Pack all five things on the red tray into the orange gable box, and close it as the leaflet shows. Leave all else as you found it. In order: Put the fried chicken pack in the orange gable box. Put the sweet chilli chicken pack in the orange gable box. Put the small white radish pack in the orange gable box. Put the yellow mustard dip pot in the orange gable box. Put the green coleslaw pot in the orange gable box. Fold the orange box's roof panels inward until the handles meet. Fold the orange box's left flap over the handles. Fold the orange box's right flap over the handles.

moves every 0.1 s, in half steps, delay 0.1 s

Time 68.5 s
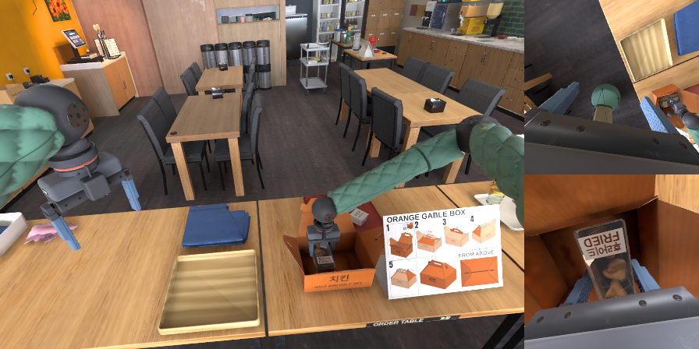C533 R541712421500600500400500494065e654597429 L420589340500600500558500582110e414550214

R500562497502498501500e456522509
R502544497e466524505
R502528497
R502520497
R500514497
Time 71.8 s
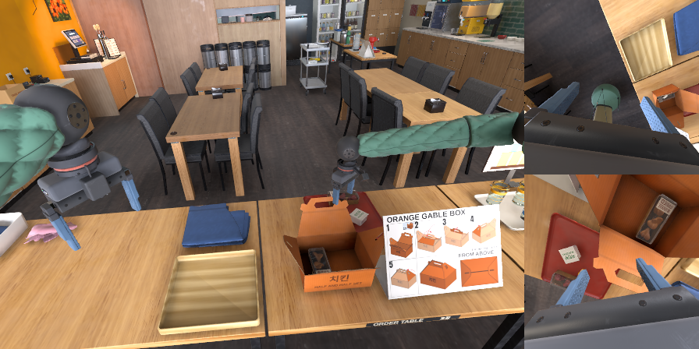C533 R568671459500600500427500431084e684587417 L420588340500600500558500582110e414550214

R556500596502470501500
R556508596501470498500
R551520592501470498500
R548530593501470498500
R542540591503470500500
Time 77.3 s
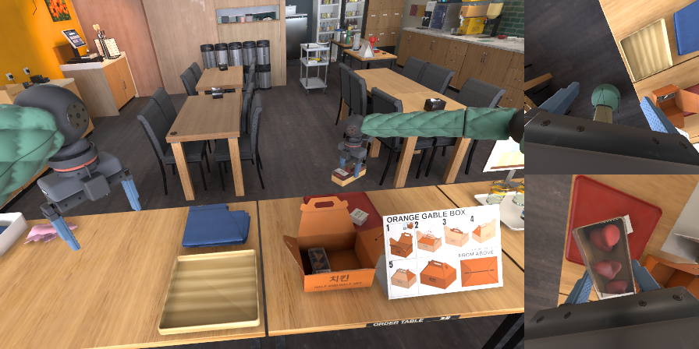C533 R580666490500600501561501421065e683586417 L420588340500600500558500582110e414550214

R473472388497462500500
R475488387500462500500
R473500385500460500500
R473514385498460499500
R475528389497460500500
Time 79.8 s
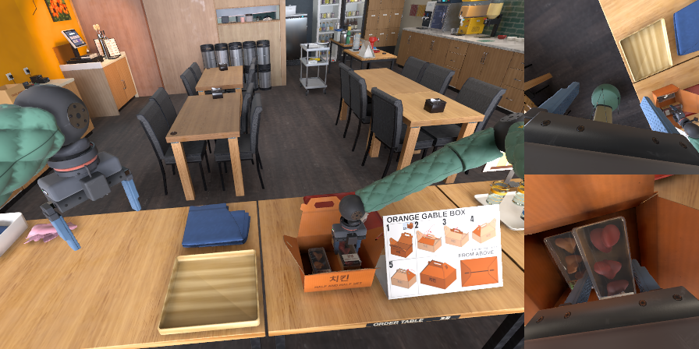C533 R564713422500600500600500506065e674594422 L420589340500600500558500582110e414550214

R502554497
R501536496
R501522498e472508511
R500516497
hold
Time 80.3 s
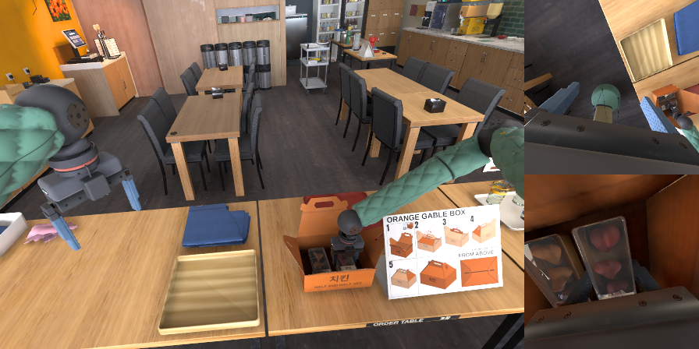C533 R565727422500600500600500506065e668599424 L420588340500600500558500582110e414549214

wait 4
R501496498
hold
R502496497
R502496497
hold
hold
R501496498500500500519
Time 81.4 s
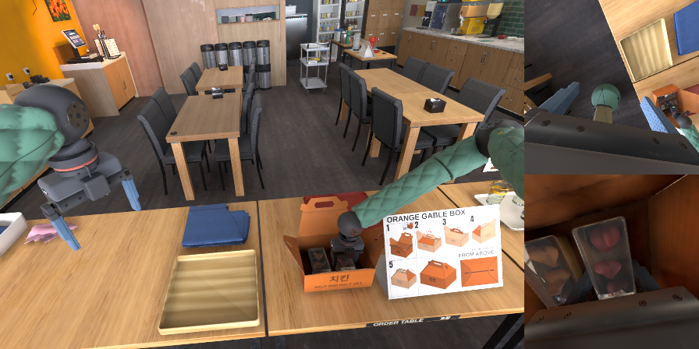C533 R565729422500600500600500506065e667599424 L420588340500600500558500582110e414549214

hold
hold
hold
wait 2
R500488497
R500470497
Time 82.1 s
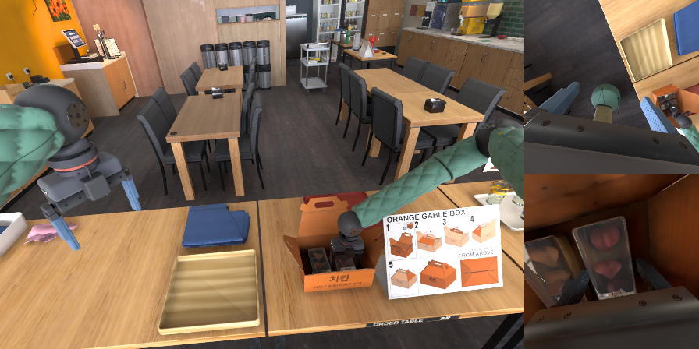C533 R565729422500600500600500506084e667599424 L420588340500600500558500582110e414549214

R503444502
R509414512
R517396525
R524394538
R528398550
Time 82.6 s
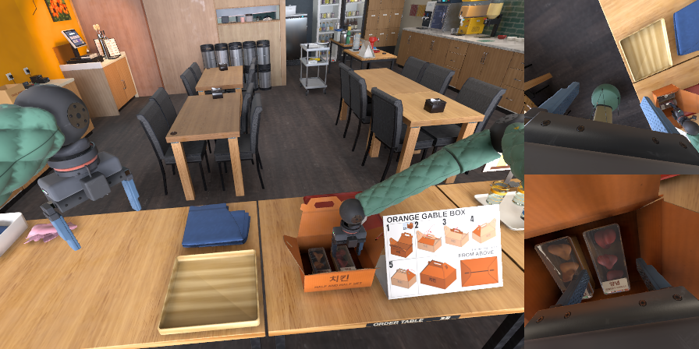C533 R566713425500600500600500506084e676594421 L420589340500600500558500582110e414549214

R530402557
R532404564500504500500
R536408566500514500500
R539414569500524500500
R541420573500530500500
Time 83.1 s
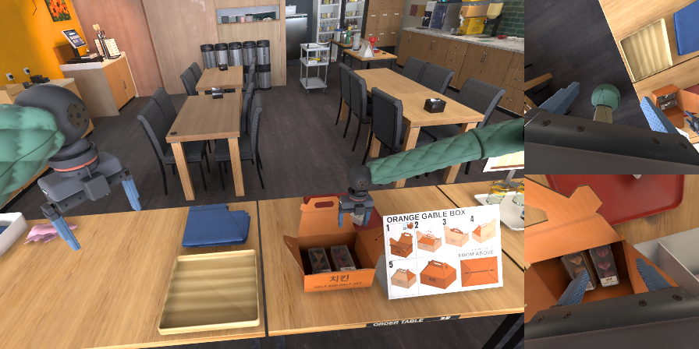C533 R574689440500600500600500502084e689587413 L420589340500600500558500582110e414550214

R546430582501534498500
R547446587501534498500e506502492
R551468592500534500500e498506499
R550494594500534500500e488506506
R551522592501536498500e478504513
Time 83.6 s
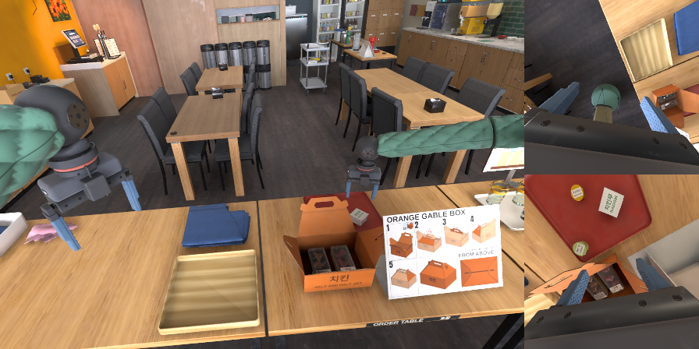C533 R585674462500600499596500474084e696585409 L420589340500600500558500582110e414550214

R545552581501534498500e467508521
R537574567503534500500e461512526
R531588555503534500500
R528596546503534500500
R523600537500534500500
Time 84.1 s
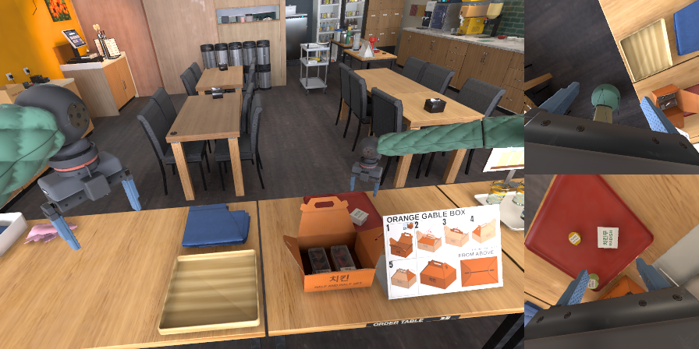C533 R596689483500600500584500445084e691586412 L420589340500600500558500582110e414550214

R517588527500528500500
R511562516503520500500
R507534508503512500500
R504510501
hold
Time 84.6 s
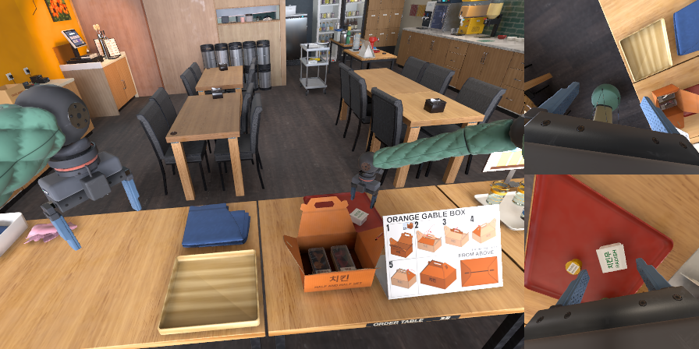C533 R600709490500600500570500428084e684590417 L420589340500600500558500582110e414550214

hold
hold
hold
hold
R498496499
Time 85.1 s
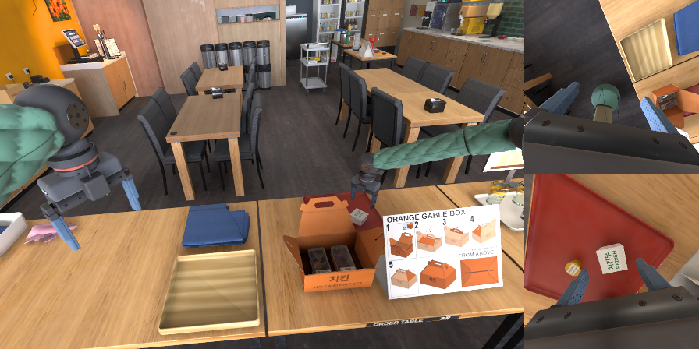C533 R600709490500600500569500428084e684590417 L420588340500600500558500582110e414550214

hold
R500496497
hold
hold
R498508496500500500504
R496524495
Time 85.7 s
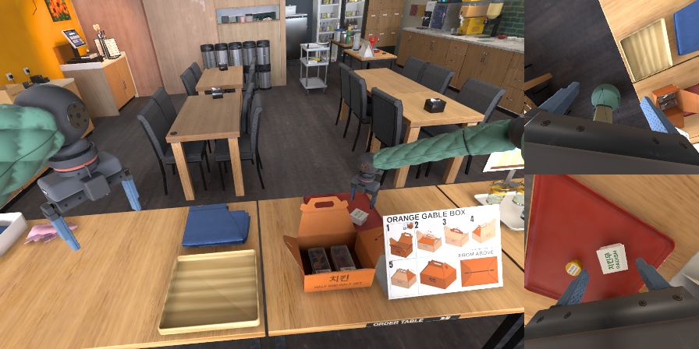C533 R600709490500600500569500428084e683590417 L420588340500600500558500582110e414550214

R494548491
R493562490
R493566490e447522528
R495554494
R497538498
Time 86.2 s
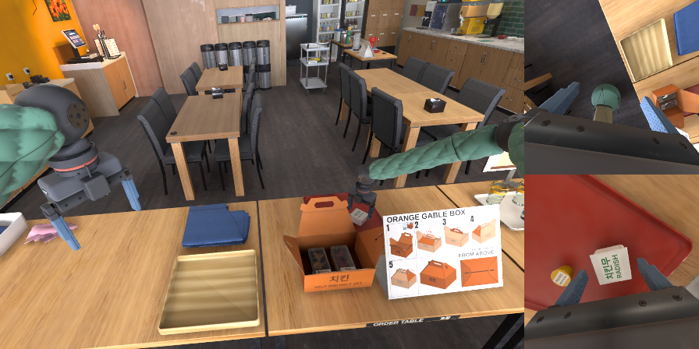C533 R598724489500600500569499428088e677593420 L420589340500600500558500582110e414550214

R502530494
R502514497
hold
hold
hold
hold
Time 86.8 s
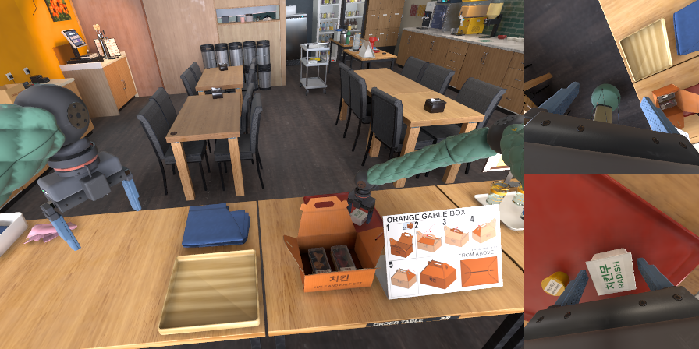C533 R598729489500600500569500428088e674595422 L420588340500600500558500582110e414550214

R500496497500502500473
hold
hold
hold
hold
hold
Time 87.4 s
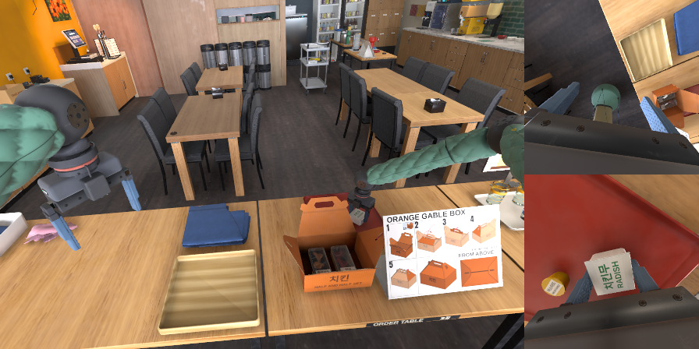C533 R598729489500600500569500427063e673595422 L420588340500600500558500582110e414550214

R501494496
R501480496
R501462498500498500500
R501432496502490501500
R500408490502482501500
R499392482500478500500
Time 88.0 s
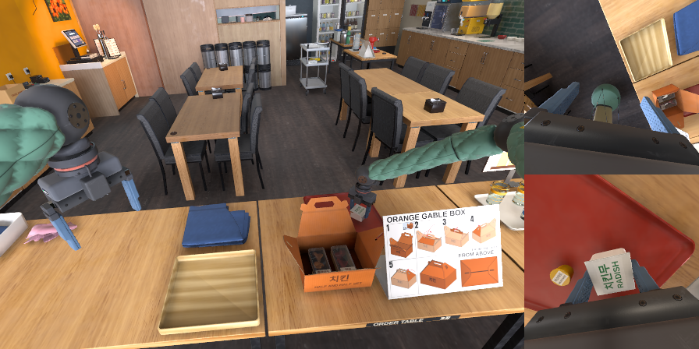C533 R598720488500600500572500431063e677593420 L420589340500600500558500582110e414550214

R496392475498478499500
R493396465500476500500
R492402457500476500500
R489406444500476500500
R486412435500476500500
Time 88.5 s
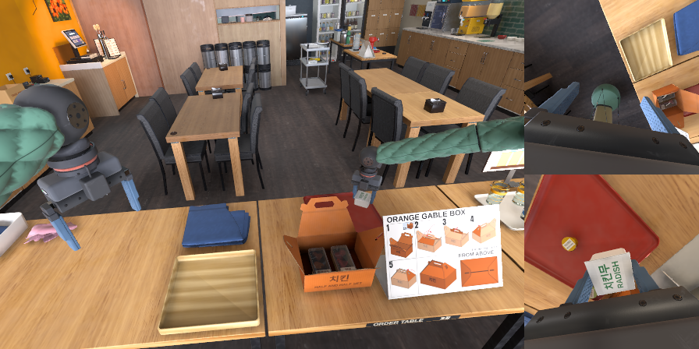C533 R597694480500600500585500447063e690587413 L420588340500600500558500582110e414550214

R480424423500476500500
R476434415498476499500e516500489
R472450407498476499500e512506491 Le500508520
R469462405499478502500
R463476403499478502500
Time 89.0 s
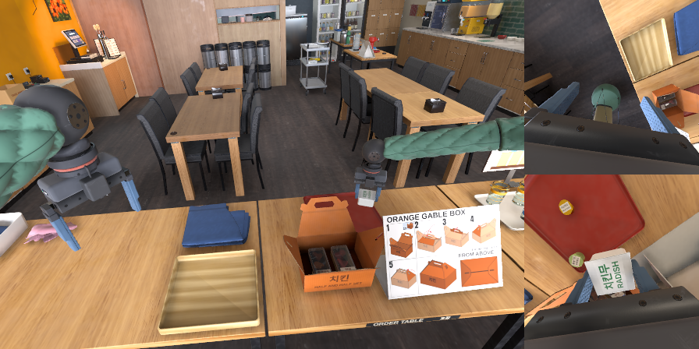C533 R591678460500600501594500466063e699585406 L420588340500600500558500582110e414550214

R458492399498476499500
R453506403498476499500
R447520406500476500500
R444534414499476502500
R442544424499476502500
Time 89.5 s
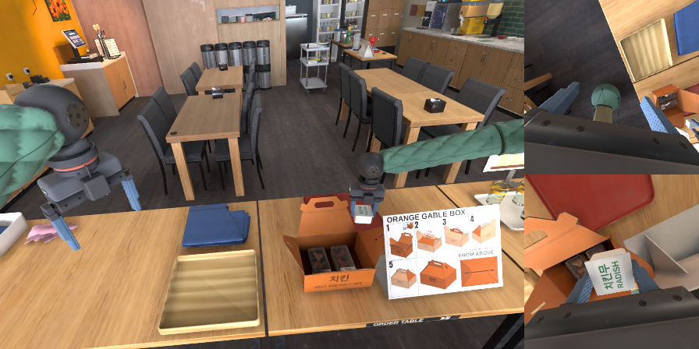C533 R579680436500600501599500487063e697585408 L420589340500600500558500582110e414550214

R439552435500476500500
R442554447500478500500
R456544462500484500500
R472530477500490500500
R488512489
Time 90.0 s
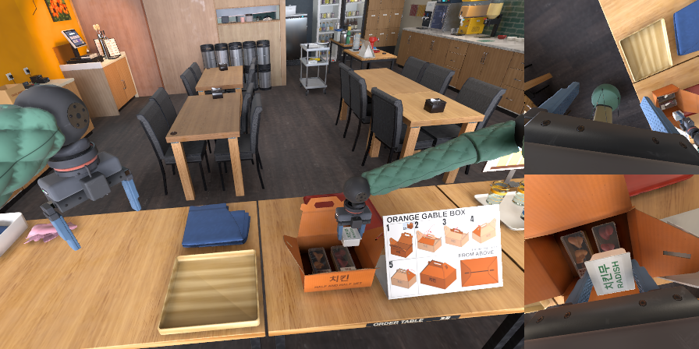C533 R566693423501600500600499505063e684589417 L419589341500600500558500582110e414550214

R496500495
hold
hold
R500508497
R500524497
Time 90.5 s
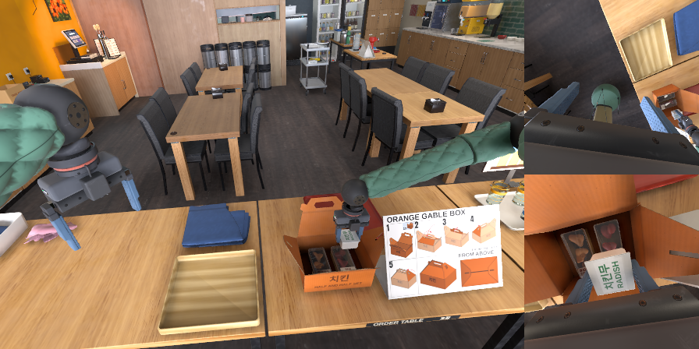C533 R564694422500600500600500506063e682590418 L420588340500600500558500582110e414550214

R500548497
R498568499
R497572498e452518524
R498564496
R498544499
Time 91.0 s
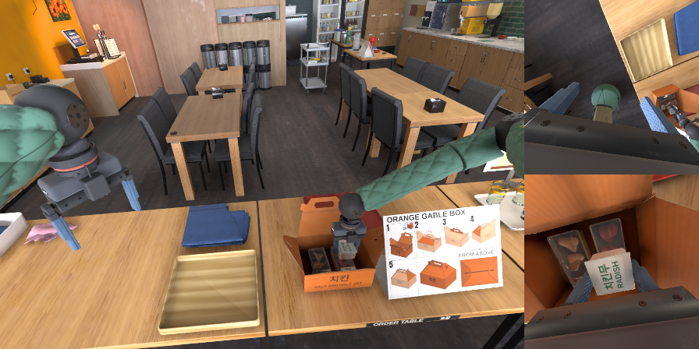C533 R564710422501600500600499506063e676593421 L420589340500600500558500582110e414550214

R504534495
R502522497
R500516497
R500508497
hold
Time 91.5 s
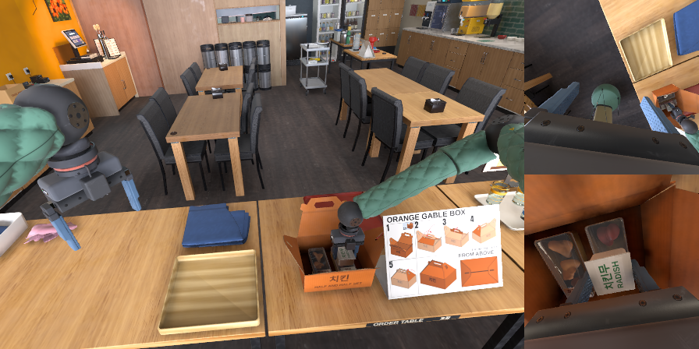C533 R564718422500600500600500506063e672595423 L420588340500600500558500582110e414550214

hold
R501498498500500500514
hold
hold
hold
R501496496
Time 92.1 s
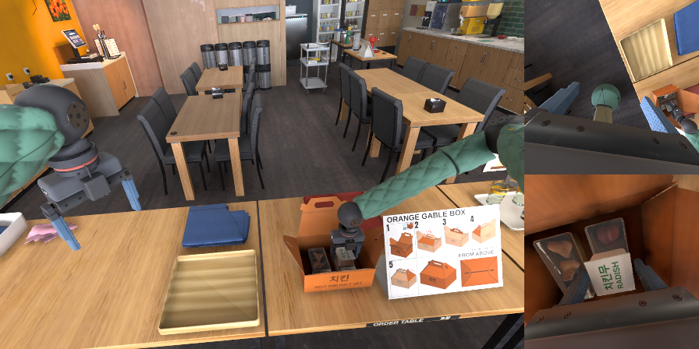C533 R564718422500600500600500506078e671596423 L420589340500600500558500582110e414550214

hold
R501488496
R500472497
R502448504
R504422515
R506404532
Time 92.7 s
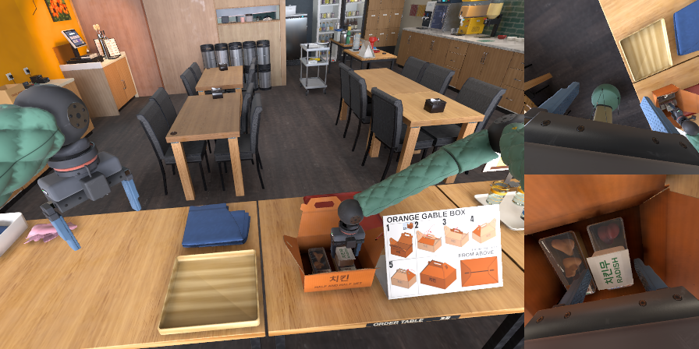C533 R564713422500600500600500506078e674594422 L420589340500600500558500582110e414550214

R509404549
R511410563
R512414571
R513418577
R513422580
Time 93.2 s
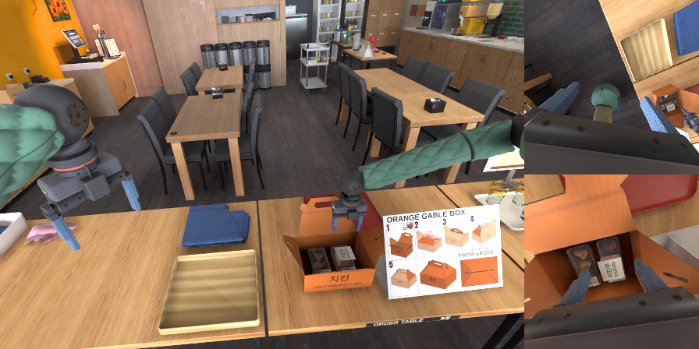C533 R566690436500600500600500506078e683589417 L420588340500600500558500582110e414550214

R515428584
R516434589
R517444592
R517454597
R515470601
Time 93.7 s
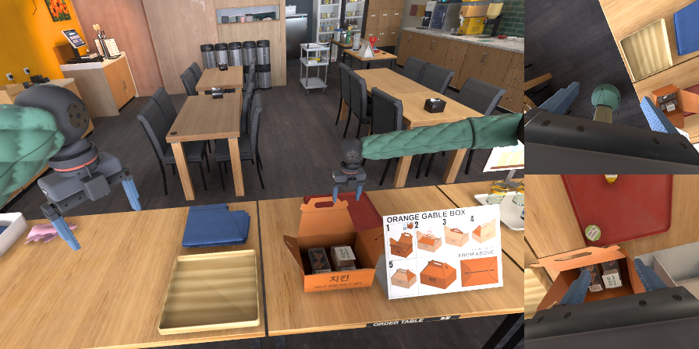C533 R570673459500600500600500506078e685587416 L420588340500600500558500582110e414550214

R517486605
R517506605
R519528601e449508529
R516550589e441510533
R516564582
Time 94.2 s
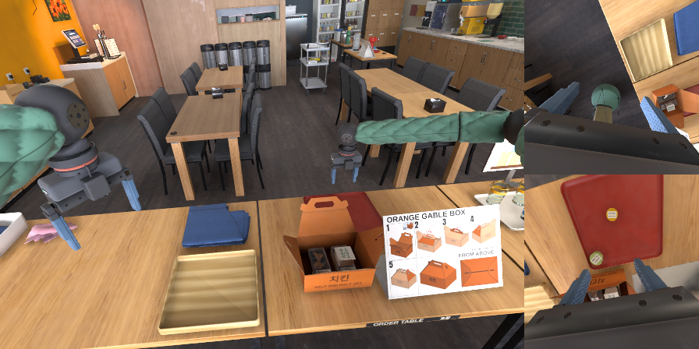C533 R574673486500600499600500506078e679588420 L420589340500600500558500582110e414550214

R512576568
R510588560
R510592550
R509596542
R507582530
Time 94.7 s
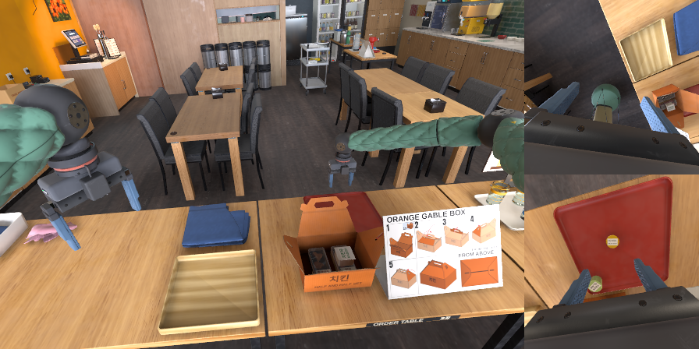C533 R577694504500600499600500506078e666592425 L420588340500600500558500582110e414550214

R506560519e445522517
R504530508
R500508503
hold
hold
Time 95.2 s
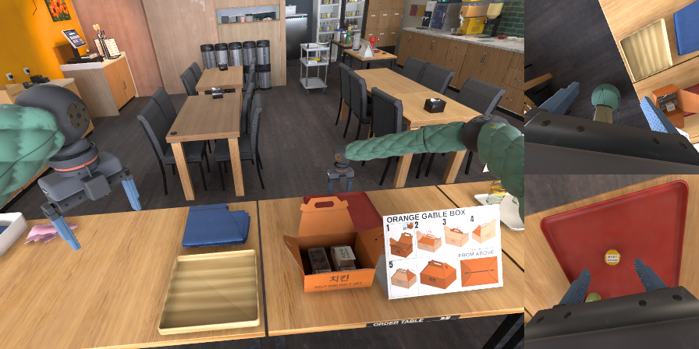C533 R578708510500600500600500506078e659596428 L420589340500600500558500582110e414550213

hold
R499510494500500500488
R500528493
R501556488
R502574487
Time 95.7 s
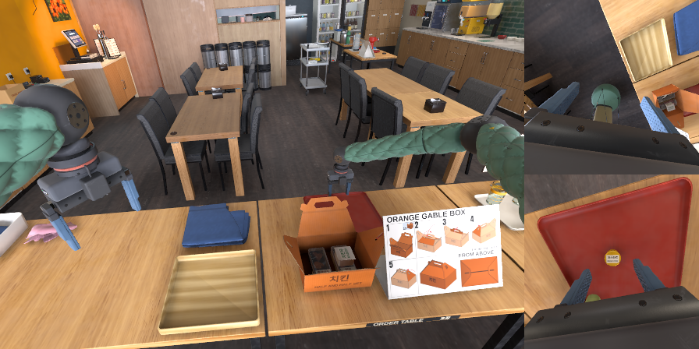C533 R578711510500600500600500506065e658597428 L420588340500600500558500582110e414550214

R502578487
R502566491
R502548494
R499534494
R501514496
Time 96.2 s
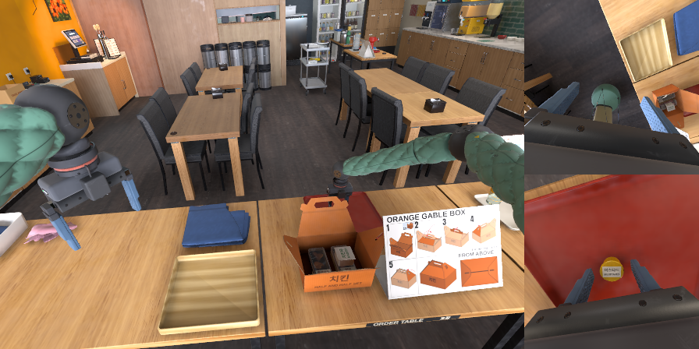C533 R578729508500600500600500506066e652604429 L420589340500600500558500582110e414550214

hold
hold
hold
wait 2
R500496497500500500473
hold
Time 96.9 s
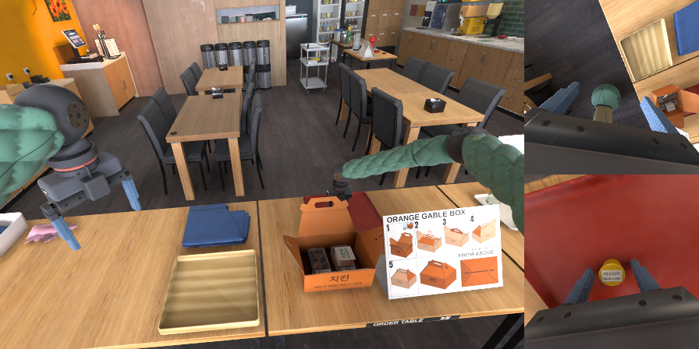C533 R578731508500600500600500506066e651605429 L420588340500600500558500582110e414550214

hold
hold
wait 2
R502486497e478502506
R501472498
R500444497
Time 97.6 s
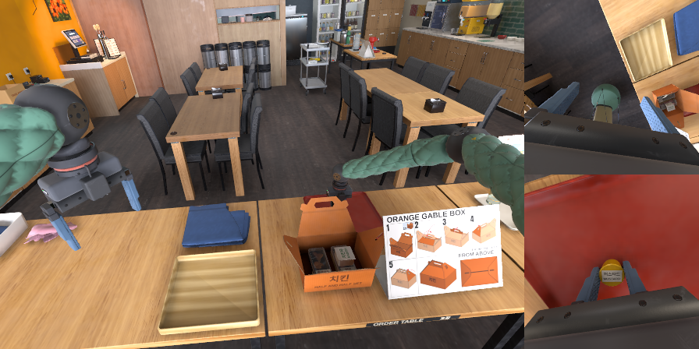C533 R578731507500600500600500506040e651605429 L420589340500600500558500582110e414550214

R499416494
R497394490
R496388485
R493386480
R491390476e518474496
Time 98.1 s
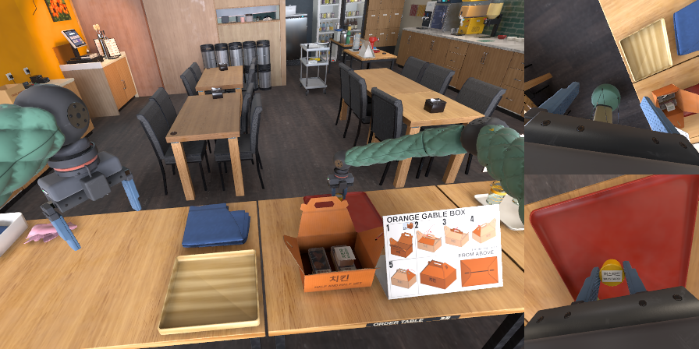C533 R577710506500600500600500506040e660597427 L420588340500600500558500582110e414550213

R485390469e515474496
R480396460e518476493
R478400449
R474404441
R468416432
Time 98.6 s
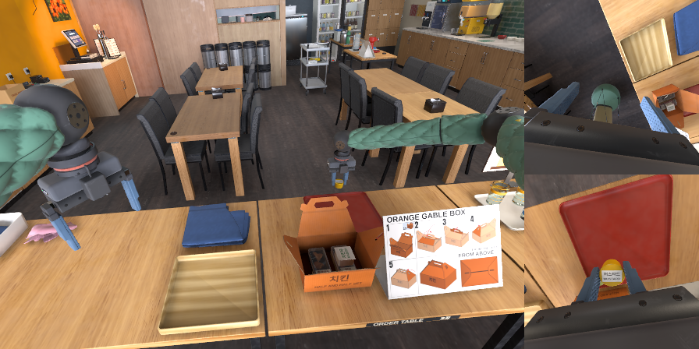C533 R573684498500600500600500506040e670589424 L419589340500600500558500582110e414550214

R464426421
R460442413
R454456404
R452472400
R454490401
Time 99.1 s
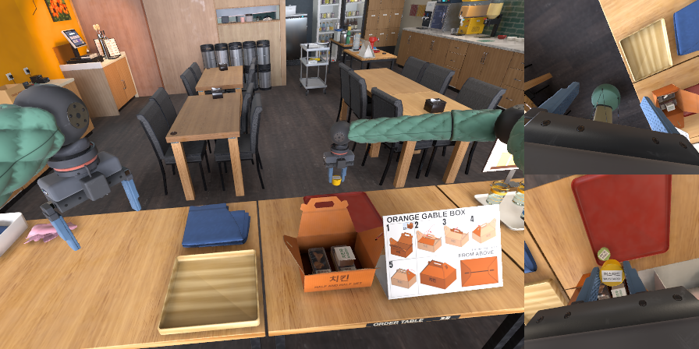C533 R563667478500600500600500506040e675587421 L420588340500600500558500582110e414550214

R452508397
R452522400
R456534405e460504520
R458546409
R460554416
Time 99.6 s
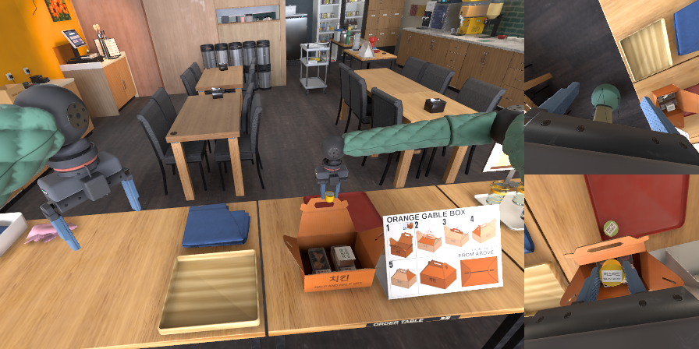C533 R551671453500600500600500506040e672588423 L420588340500600500558500582110e414550214

R462566417
R466570428
R470578433
R476570445
R483548463
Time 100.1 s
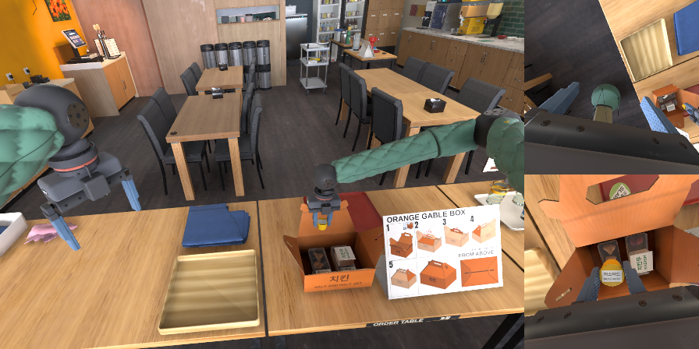C533 R542689434501600500600499506040e662592427 L420589340500600500558500582110e414550214

R491526478
R498508489
hold
hold
hold
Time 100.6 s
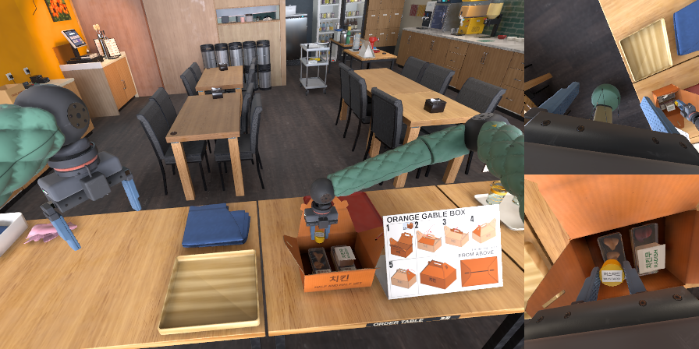C533 R540696429500600500600500506040e658595428 L420588340500600500558500582110e414550214

hold
R500508497
R501524498e477506508
R501548498e468514509
R501566498e463522510
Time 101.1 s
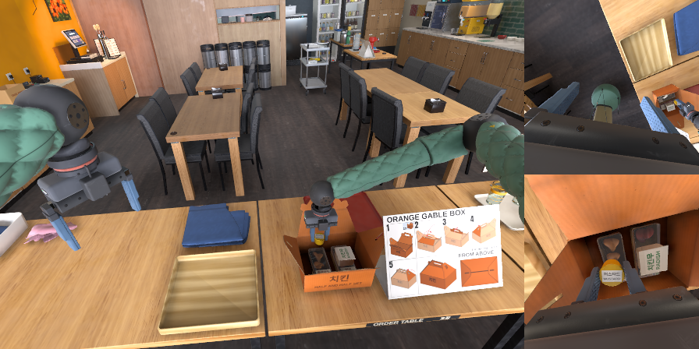C533 R540700429500600500600500506040e657595428 L420589340500600500558500582110e414550214

R504574495e460524510
R502568497
R501546498
R501532498
R501522496
